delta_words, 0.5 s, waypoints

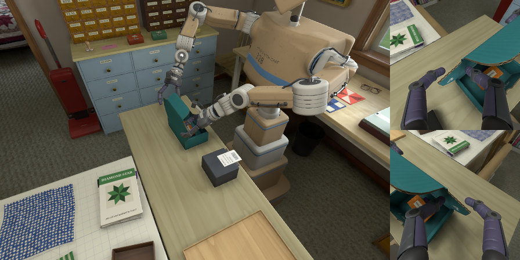R -139 640 837, -31 67 -67, -90 0 43, 39, tips 0 -28 146, 0 28 147. L -42 641 659, -72 68 13, 16 -1 99, 39, tips 0 28 146, 0 -27 146. Base. Camera 781, 0 70 71, 100 0 0

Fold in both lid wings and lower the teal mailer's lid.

R right 16 away 4 tipnear 8 cw 39 tipright 7 close 1t500499500i500499500 L right 11 up 1 away 11 tipaway 10 ccw 40 tipleft 3 open 1i500500500 B500500500
